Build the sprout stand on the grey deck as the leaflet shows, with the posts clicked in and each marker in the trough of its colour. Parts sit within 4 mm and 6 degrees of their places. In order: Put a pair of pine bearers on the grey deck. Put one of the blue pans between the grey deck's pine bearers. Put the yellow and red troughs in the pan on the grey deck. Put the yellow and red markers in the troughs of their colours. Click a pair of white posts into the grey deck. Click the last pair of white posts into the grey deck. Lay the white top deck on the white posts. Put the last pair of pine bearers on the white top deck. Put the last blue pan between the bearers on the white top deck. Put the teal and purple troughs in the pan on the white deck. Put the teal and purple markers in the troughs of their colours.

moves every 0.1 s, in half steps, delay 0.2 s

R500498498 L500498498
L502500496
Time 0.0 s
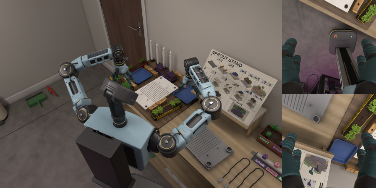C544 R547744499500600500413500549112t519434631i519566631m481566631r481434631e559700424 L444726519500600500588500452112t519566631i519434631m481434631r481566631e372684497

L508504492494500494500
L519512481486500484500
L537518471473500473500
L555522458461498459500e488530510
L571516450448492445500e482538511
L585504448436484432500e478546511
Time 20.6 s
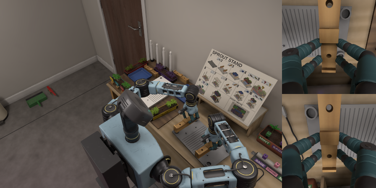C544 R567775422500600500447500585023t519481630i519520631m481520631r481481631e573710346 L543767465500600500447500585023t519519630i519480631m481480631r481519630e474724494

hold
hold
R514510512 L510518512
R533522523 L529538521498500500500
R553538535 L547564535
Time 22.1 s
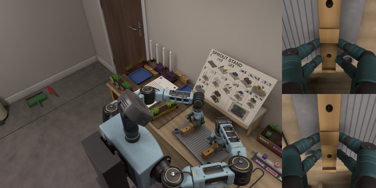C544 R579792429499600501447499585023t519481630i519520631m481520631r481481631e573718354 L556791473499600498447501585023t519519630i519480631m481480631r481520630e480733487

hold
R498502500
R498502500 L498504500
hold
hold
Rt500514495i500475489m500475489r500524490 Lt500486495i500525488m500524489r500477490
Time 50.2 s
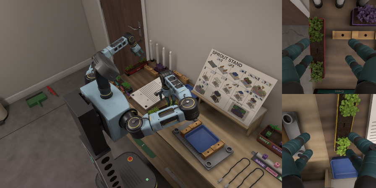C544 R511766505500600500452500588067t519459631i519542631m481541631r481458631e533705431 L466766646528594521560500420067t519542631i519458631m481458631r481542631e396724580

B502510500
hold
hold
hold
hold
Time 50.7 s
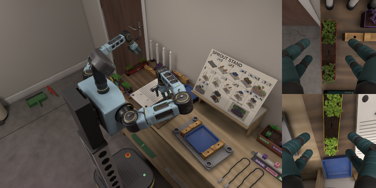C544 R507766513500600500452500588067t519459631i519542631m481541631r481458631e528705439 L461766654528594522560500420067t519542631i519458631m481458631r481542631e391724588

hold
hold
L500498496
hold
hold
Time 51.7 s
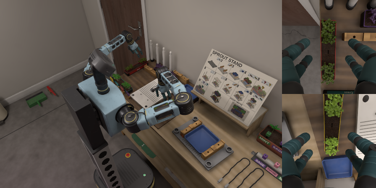C544 R507767512500600500452500588067t519459631i519542631m481541631r481458631e528705439 L461767653528593522560500420067t519542631i519458631m481458631r481542631e391725588

R474576497500504500500 L482572489
R474574497 L482570489
R480560497 L486556488
R488538496 L492534490
hold
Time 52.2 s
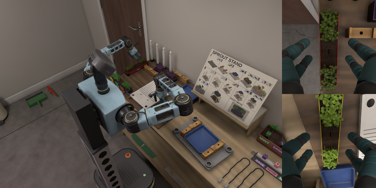C544 R502781512500600499454501589067t519459631i519542631m481542631r481458631e529711442 L458780652528593522560500420067t519542631i519458631m481458631r481542631e387729587

hold
hold
hold
R512514506 L490516490500498498500
R522530511502502502500e498508508 L480534485
R520548509e498518510 L480552485
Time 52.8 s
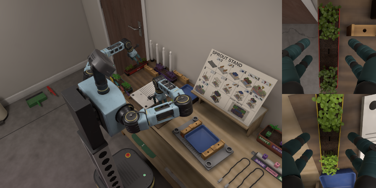C544 R501783512500600500454500589067t519459631i519542631m481542631r481458631e529712442 L458782651528593522560500420067t519542631i519458631m481458631r481542631e386730587

R512556504 L488558490
R504560500 L496562494
R502560498 L500560496
R500552498 L500552496
R498542496t500506500i500495500m500495500r500505500 L498540498t500495500i500505500m500505500r500495500
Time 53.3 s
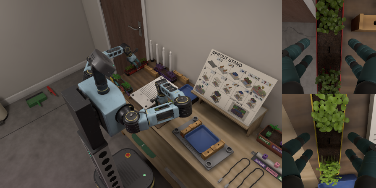C544 R505795514499600500454500589067t519459631i519542631m481542631r481458631e528718444 L455795649529593522561500421067t519542631i519458631m481458631r481542631e383734586

L498524496
R498512496t500505500i500495500m500495500r500505500 Lt500495500i500505500m500505500r500495500
Rt500505500i500495500m500495500r500505500 Lt500495500i500505500m500505500r500495500
R500500498t500505500i500495500m500495500r500505500 L500498498t500495500i500505500m500505500r500495500
Rt500500501i500499500m500499500r500505500 Lt500500499i500505500m500501500r500495500
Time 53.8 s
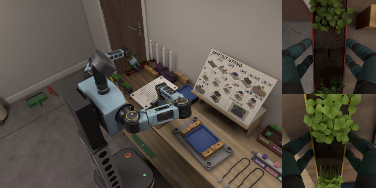C544 R504801514499600500454499589056t519465631i519536631m481536631r481464631e528720445 L455801649529593522561500421056t519536631i519464631m481464631r481536631e384736585

Rt500503500i500495500m500495500r500505500 Lt500497500i500505500m500505500r500495500
Rt500510499i500485498m500485498r500514498 Lt500490499i500514498m500515498r500486498
Rt500516497i500476495m500476495r500522495 Lt500484497i500523495m500524495r500477495
Rt500516496i500475494m500475494r500524494 Lt500484496i500524494m500525494r500476494
hold
Lt500485497i500524494
R500496498 L498494496
R500482498t500515497 L498478498
R500462498 L500458498
R500438496 L500430496e494474506
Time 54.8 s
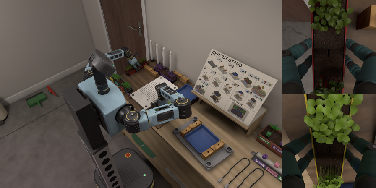C544 R505801514500600500454499589052t519467631i519535631m481535631r481466631e528720445 L455801649529593522561500421052t519534630i519466631m481465631r481534631e384736585

R500422498500504500500 L500412486500504500500e484466504
R502420512500520500500 L491412456500516502500
R505428528500542500500 L486424422498530506500
R509442542500562500500e487474536 L481440390498544508500
R509454550500576500500 L478450375498550510500
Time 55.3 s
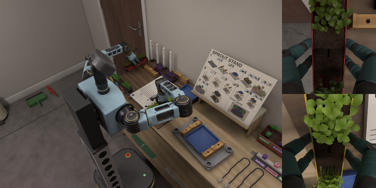C544 R505786516499600501463499593052t519467631i519535631m481535631r481466631e528714444 L454785644529594520555501417052t519534630i519466631m481465631r481534631e377729586

R512460554500582500500 L478454365496554510500
R512462556500584500500 L478456363496556510500
R514464556500584498500 L478456361496556510500
R514464558502584498500 L476456363496556508500
R512464556502584498500e473484547 L476456363494556504500
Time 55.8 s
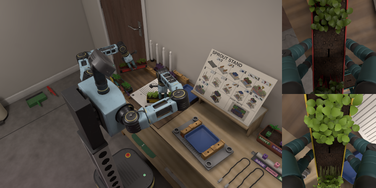C544 R508778528500600500520500598052t519467631i519535631m481535631r481466631e525711454 L450776617528596509521503402052t519534630i519466631m481465631r481534631e364723582

R512464556502582500500e469482551 L478456363494556504500
R512466554502580498500 L484460360494558502500
R511468550502574498500 L494464360494560502500
R509474540502562498500 L510470360494560500500
R507478530502546500500 L528480361494560498500
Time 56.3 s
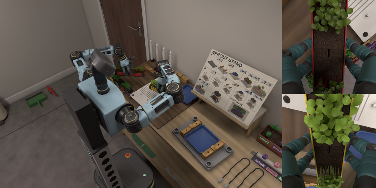C544 R510771539500600500568500573052t519467631i519535631m481535631r481466631e520708462 L446768592526596497485501401052t519534630i519466631m481465631r481534631e357719579

R504486516502526500500 L550490367494560496500
R502492506502512500500 L566500374494560494500
L581506378492558492500e607546535
L585510382492556492500e615542531
L585510386494554490500
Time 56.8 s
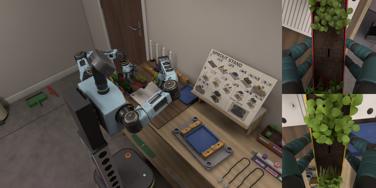C544 R511768544500600500585500553052t519467631i519535631m481535631r481466631e516708467 L456766562523596481441498419052t519534630i519465631m481465631r481534631e369724584

L579510392496552492500
L565508410496542492500
L550506429496532494500
L531502457
L513500478498510498500
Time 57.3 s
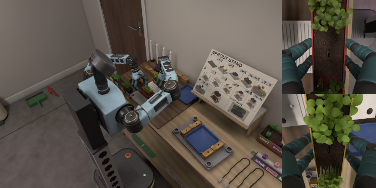C544 R512768544500600501585500553052t519467631i519535631m481535631r481466631e516707467 L471768541519594471418499443052t519534630i519466631m481465631r481534631e391732586

L504498492500504498500
hold
hold
hold
hold
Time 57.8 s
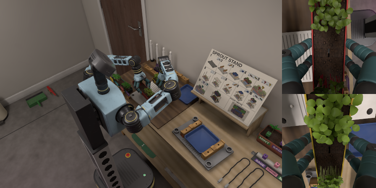C544 R511768544500600501585499553052t519467631i519535631m481535631r481466631e516707467 L473768539519593469415500447052t519534630i519466631m481465631r481534631e394732586

B500497500
B499490500
B498479500
B498468500
B497457500
B496448500
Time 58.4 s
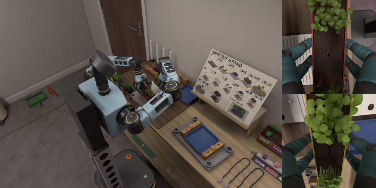C544 R514768540500600500585499553052t519467631i519535631m481535631r481466631e518707464 L476768535519593469415500447052t519534630i519466631m481465631r481534631e397732583

B495441499
B495436499
B495432499
B495430500
B495431500
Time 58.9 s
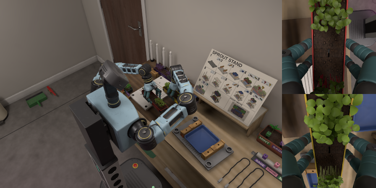C544 R530768515500600501585499553052t519467631i519535631m481535631r481466631e533707441 L492768510519593469415500447052t519534630i519466631m481465631r481534631e412732560

B495433500
B495438499
B495444500
B496451500
B497460500
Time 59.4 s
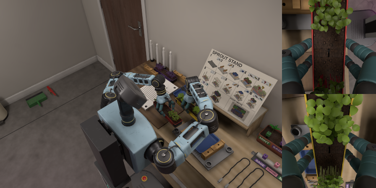C544 R551768483500600501585500553052t519467631i519535631m481535631r481466631e555708406 L513768478519593469415500447052t519534630i519466631m481465631r481534631e434732526

B498471499
B499482500
hold
hold
hold
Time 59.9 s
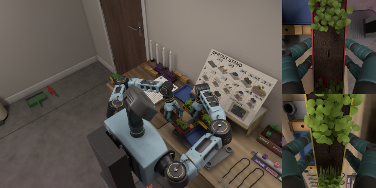C544 R559768471500600501585500553052t519467631i519535631m481535631r481466631e562708395 L521768466519593470415500447052t519534630i519466631m481465631r481534631e441732515

hold
hold
R504496490
R511498476
R525498457
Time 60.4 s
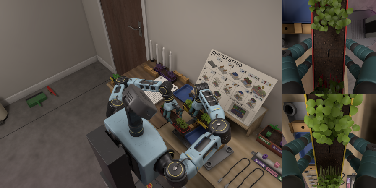C544 R558768472500600501585499553052t519467631i519535631m481535631r481466631e562707395 L520768467519593469415500447052t519534630i519466631m481465631r481534631e441732514

R542498431
R554500412
R554510412
R544524425500502502500e532508433
R529542449e519512459
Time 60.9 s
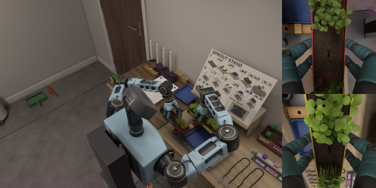C544 R565769461500600501585499553052t519467631i519535631m481535631r481466631e569707386 L520768467519593469415500447052t519534630i519466631m481465631r481534631e441732514

R513554472
R504562488498500500500
R500562496
R498552498
R498540498
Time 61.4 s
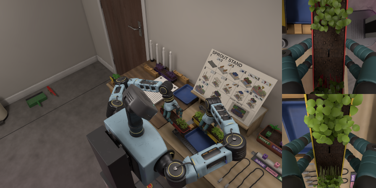C544 R570780453500600501585500552052t519467631i519535631m481535631r481466631e573711377 L520768467519593469415500447052t519534630i519466631m481465631r481534631e441733514

R498528496
R498522498
R500514498
hold
hold
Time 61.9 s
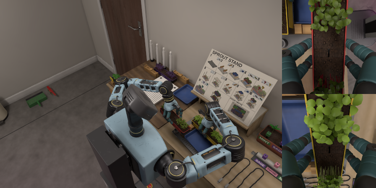C544 R570787453500600500585500552052t519467631i519535631m481535631r481466631e573715378 L520768467519593469415500447052t519534630i519466631m481465631r481534631e441733514

R498498500
R496494502
hold
hold
R498498498
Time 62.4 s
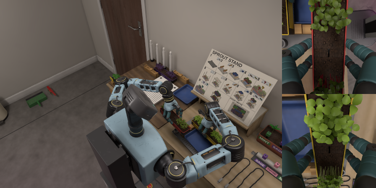C544 R570787453500600500585500552052t519467631i519535631m481535631r481466631e573715378 L520768467519593469415500447052t519534630i519466631m481465631r481534631e441733514

R498502496 Lt500486498
hold
R500504498t500511498i500481496m500481496r500518496
R500502498t500504499i500494499m500494499r500506499
Rt500499500i500501500m500501500r500499500
Rt500497500i500503500m500503500r500497500
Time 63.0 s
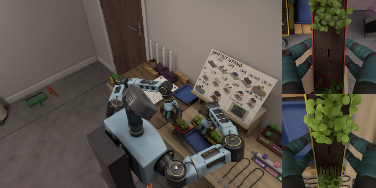C544 R570787453500600501585500552054t519465630i519535631m481535631r481465631e573715378 L520768467519593469415500447052t519534631i519466631m481465631r481534631e441732514

Rt500495500i500505500m500505500r500495500
Rt500494500i500506500m500506500r500494500
Ri500504500m500504500
Rt500498500i500501500r500498500
hold
hold
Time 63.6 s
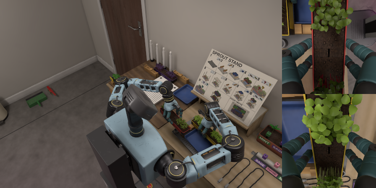C544 R570787453500600501585500552067t519459631i519541631m481541631r481459631e573715378 L520768467519593469415500447052t519534631i519466631m481465631r481534631e441733514

R498494498
R498476498
R498450498
R500422498e500464492
R502404494t500500501e500456488 L502496496
R513408474e503454474 L522492487
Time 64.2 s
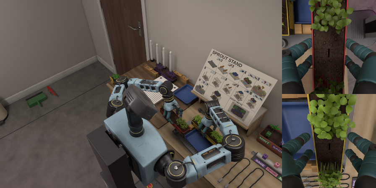C544 R570781453500600501585500552066t519459631i519541631m481541631r481459631e573712377 L520768467519593469415500447052t519534631i519466631m481465631r481534631e441732514

R527422447 L547488479
R546444417 L581482466
R559462394 L605478455
R567476380 L619476449
R567480376e507498388 L623478446
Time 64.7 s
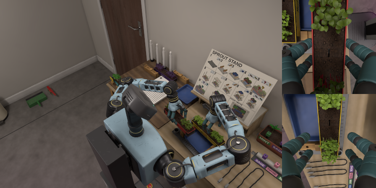C544 R576766442500600501585499552066t519459631i519541631m481541631r481459631e575705365 L531766463518593469415499447052t519534631i519466631m481465631r481534631e454733512

R567482376e499498388 L623478446
R567482378 L623480446
R563482384 L621482449
R557484394 L617486451
R546488413 L599488459
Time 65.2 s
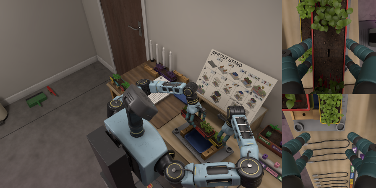C544 R591762417500600502585499552066t519459631i519541631m481541631r481459631e575706341 L557762452518593469415499447052t519534631i519466631m481465631r481534631e480730500

R534490435 L577490468
R519494463 L543492481
L520496491
L504496500502500498500
R496498500 L498498502
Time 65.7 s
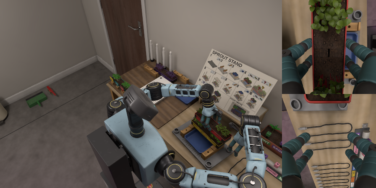C544 R598760404499600501585500552066t519459631i519541631m481541631r481459631e573707331 L573761445518593469415499447052t519534631i519466631m481465631r481534631e492726488

hold
L496498500500500498500
hold
hold
hold
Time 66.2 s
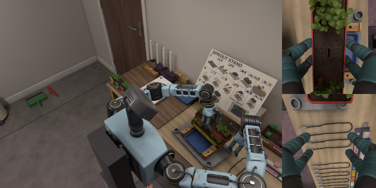C544 R598760404500600501585500552066t519459631i519541631m481541631r481459631e573707331 L573761445519593470415500448052t519534631i519466631m481465631r481534631e492726488

hold
hold
R496498502 L496498502
R494498504 L494498504
hold
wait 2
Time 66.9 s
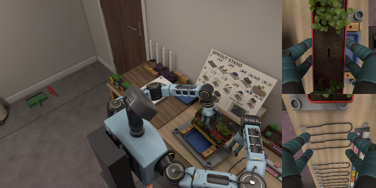C544 R598760405500600501585500552066t519459631i519541631m481541631r481459631e573707332 L573761446519593470415500447052t519534631i519466631m481465631r481534631e492727488

hold
L470498489e486502516
L441500480e471508533
L409510475e455520547
R496496500 L393522475e443530552
L405544483498500502500e445536544
